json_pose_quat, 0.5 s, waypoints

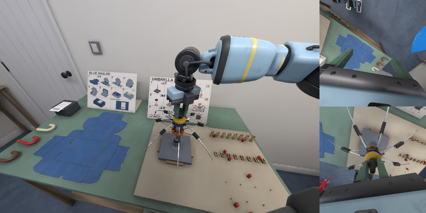R 498 -172 1073, 0 1 -100, 17 -99 -1, 25. L 370 466 1292, 0 0 -100, 0 100 0, 110. Base. Head -12 36. Camera 186 -18 1356, 79 -17 -59, -21 -98 0
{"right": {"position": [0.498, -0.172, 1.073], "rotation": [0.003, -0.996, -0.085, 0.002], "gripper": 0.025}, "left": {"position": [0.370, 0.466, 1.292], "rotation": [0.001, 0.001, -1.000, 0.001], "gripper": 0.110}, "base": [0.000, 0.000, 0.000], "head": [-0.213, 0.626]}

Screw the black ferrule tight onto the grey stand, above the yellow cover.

{"right": {"position": [0.498, -0.172, 1.071], "rotation": [-0.001, -0.875, 0.485, 0.002], "gripper": 0.000}, "left": {"position": [0.371, 0.466, 1.292]}}
